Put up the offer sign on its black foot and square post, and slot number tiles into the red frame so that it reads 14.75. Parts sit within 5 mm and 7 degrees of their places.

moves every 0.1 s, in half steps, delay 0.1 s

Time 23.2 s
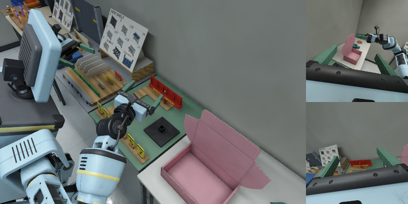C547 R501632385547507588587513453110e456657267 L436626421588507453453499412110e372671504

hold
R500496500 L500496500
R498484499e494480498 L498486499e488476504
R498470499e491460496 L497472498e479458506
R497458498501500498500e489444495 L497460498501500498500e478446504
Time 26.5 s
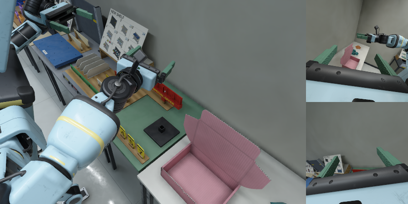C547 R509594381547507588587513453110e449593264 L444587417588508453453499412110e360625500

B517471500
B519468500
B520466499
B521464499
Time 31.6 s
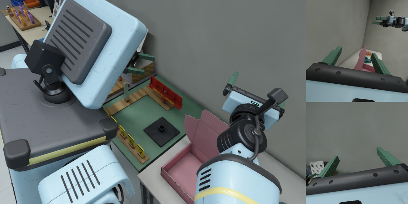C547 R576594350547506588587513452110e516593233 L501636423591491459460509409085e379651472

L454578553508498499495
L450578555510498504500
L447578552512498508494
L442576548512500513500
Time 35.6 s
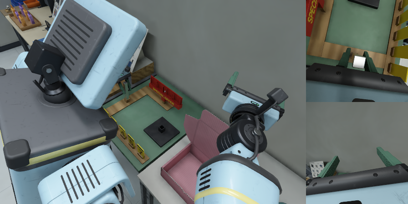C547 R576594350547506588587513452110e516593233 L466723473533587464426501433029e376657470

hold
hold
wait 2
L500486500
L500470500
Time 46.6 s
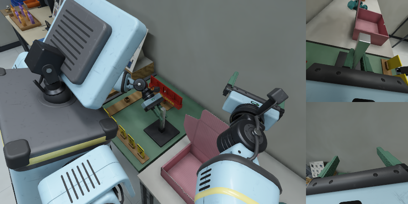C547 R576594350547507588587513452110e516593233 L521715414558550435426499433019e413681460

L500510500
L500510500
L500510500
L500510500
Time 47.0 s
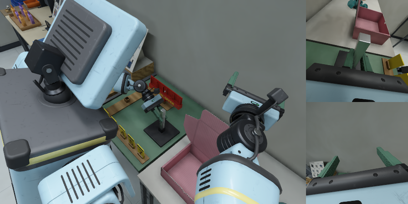C547 R576594350547507588587513452110e516593233 L521718414558550435426499433019e413682459

L500510500
L500510500
L500510500
L500512500
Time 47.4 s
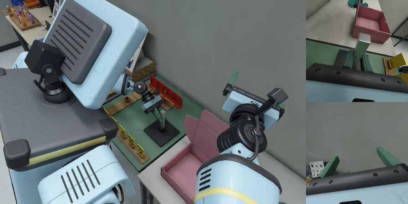C547 R576594350547506588587513452110e516593233 L521720414558550435426499433019e413683459

L500512500
L500508500
L500506500
L500504500
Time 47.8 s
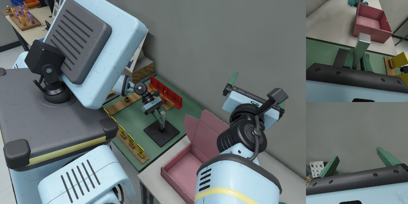C547 R576594350547507588587513452110e516593233 L521722414558550435426499433019e413684458

hold
hold
L500502500500498500531
hold
L500502500
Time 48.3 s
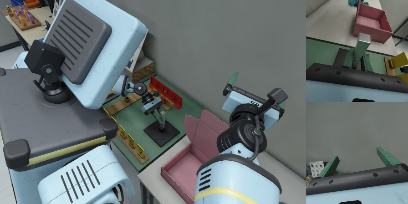C547 R576594350547507588587513452110e516593233 L521722414559549436426499432029e413684458

hold
hold
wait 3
L493494508
L483484517
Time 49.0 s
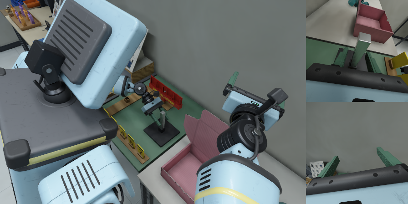C547 R576594350547506588587513452110e516593233 L521722414559549436426499432050e413684458

L470470532
L463462542e462470528
L472464553503502503500
L487470560509502508500
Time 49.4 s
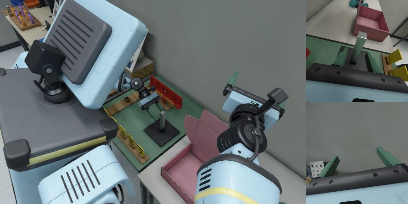C547 R576594350547506588587513452110e516593233 L516717421559550436427500432050e406680462

L502472576514500512500
L508474592518500516500
L510472601521502518500
L510472604521502518500
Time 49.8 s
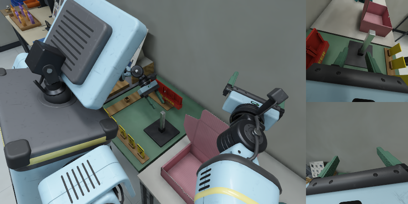C547 R576594350547506588587513452110e516593233 L515710437554560441426500432050e408672467

L510470604521502518500
L510470604521500518500
L511472597521500516500
L509476584519502514500
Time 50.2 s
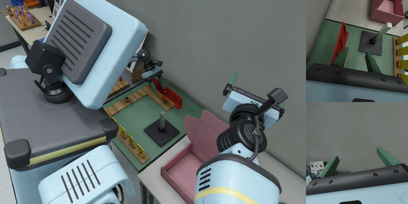C547 R576594350547506588587513452110e516593233 L517704460544575451425501434050e418662469

L508482568515502513500
L506492551512500511500
L506516527
L506534508503500503500
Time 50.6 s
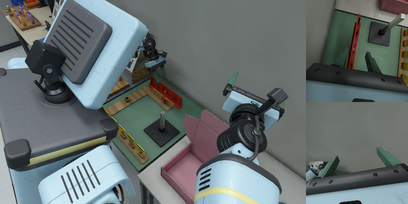C547 R576594350547507588587513452110e516593233 L519700475536584460424501434050e427654468

L507536498
L505526497
L503514497
hold
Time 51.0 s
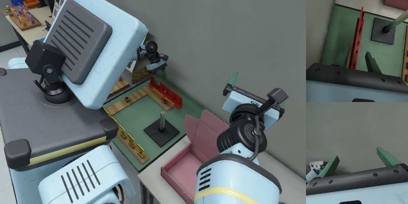C547 R576594350547507588587513452110e516593233 L520707476535585461424501435050e430657466

hold
L504508498500498500500
L508516494500496500495
L513530488499496502500
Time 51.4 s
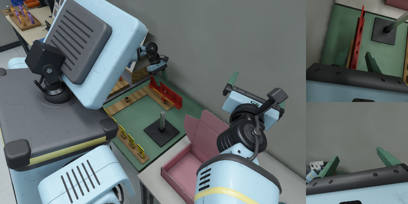C547 R576594350547506588587513452110e516593233 L521708475535585461425501434050e430657466

L517538483499498502483
L519542482499498502500
L517538483500498500496
L513528488
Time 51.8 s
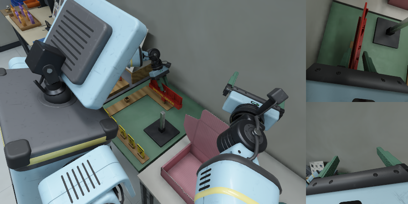C547 R576594350547507588587513452110e516593233 L525717471535585461426500432029e435661463

L507518492500500500500
L503508497
hold
hold
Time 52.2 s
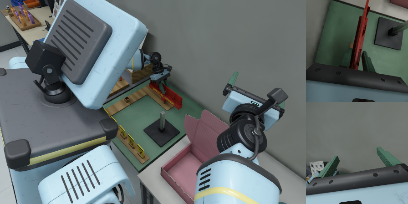C547 R576594350547506588587513452110e516593233 L526720470535585461426500432029e436662462

L500500500500500500471
hold
hold
hold
hold
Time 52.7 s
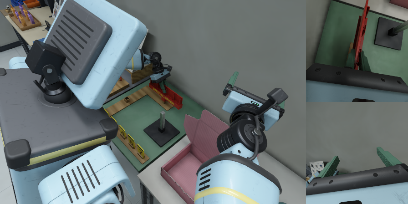C547 R576594350547507588587513452110e516593233 L526720470535585461426500432013e436662462

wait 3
L500488500
L500474500
L500452500
L498436499
L498426496
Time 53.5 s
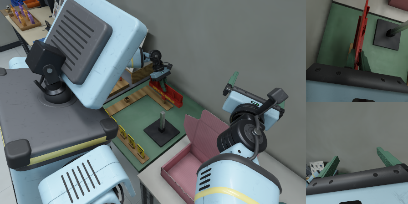C547 R576594351547506588587513452110e516593233 L526715470535585461426500432013e435660463

L499428489
L500426473
L497428455
L493438435502502501500
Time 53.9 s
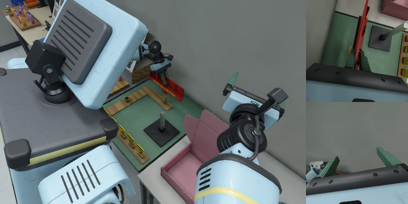C547 R576594351547506588587513452110e516593233 L526697466535585461427500432013e431653467

L493448420
L492456408
L493460404
L492462403e500486503
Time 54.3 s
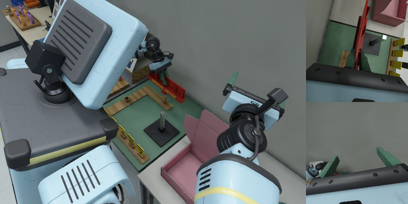C547 R576594351547506588587513452110e516593233 L524686448535586462426500433013e428650469

L493466404e506484500
L492476406500502500500
L492492408
L493506420
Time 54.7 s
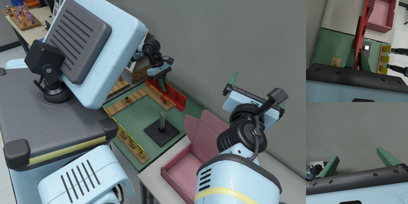C547 R576594350547506588587513452110e516593233 L522680430535586462426500433013e429648469

L495512435
L496512456
L497510473
hold
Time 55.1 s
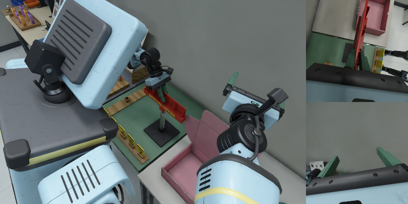C547 R576594350547507588587513452110e516593233 L521682415535586462426500433013e432650467

L500500497
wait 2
L500502503
L502504504497500500500
L502508507
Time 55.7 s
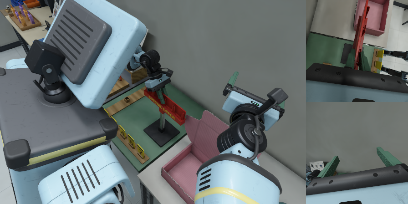C547 R576594350547506588587513452110e516593233 L521683414535586461425500433013e432650467

L502508504
L500508503498498499500
L502508501
L500508500
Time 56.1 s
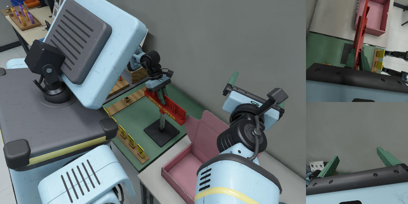C547 R576594350547507588587513452110e516593233 L521685415535585460426499433013e432652467

L500510500
L500510500
L500508500
L500508500
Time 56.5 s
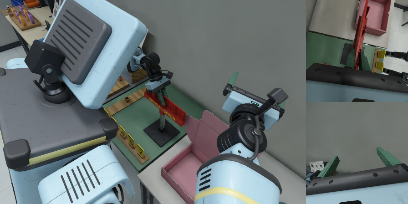C547 R576594350547507588587513452110e516593233 L521687415535585460426499433013e431653467

L500508500
L500510500
L500510500
L499510502
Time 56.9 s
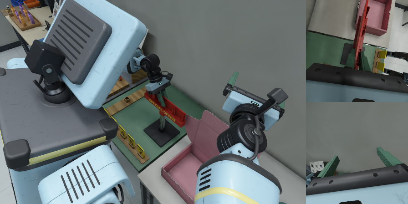C547 R576594350547507588587513452110e516593233 L522689415535585460426499433013e431654466

L499508502
L500508500
L500508500
L500508500
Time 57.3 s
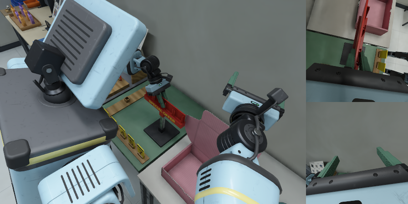C547 R576594351547507588587513452110e516593233 L522691415535585460426499433013e431655466

L500506500
L500504500
hold
hold
L500500500
